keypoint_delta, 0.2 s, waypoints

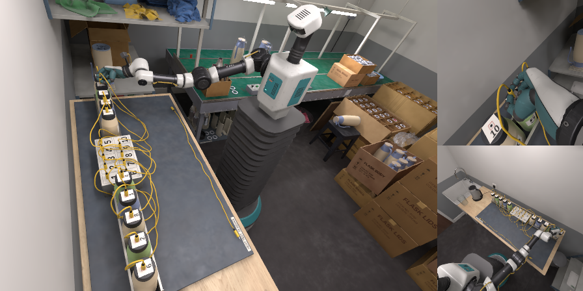R -468 660 1006, -54 54 -64, -77 -2 64, 0, tips 17 37 105, 19 56 108, 6 45 62, -10 42 56, -22 42 51. Base. Camera 870, 15 68 71, 98 -21 0

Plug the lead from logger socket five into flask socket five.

R497512505511498492504502498t504523485i504477483m500499501r500500500l500500500 B500500500
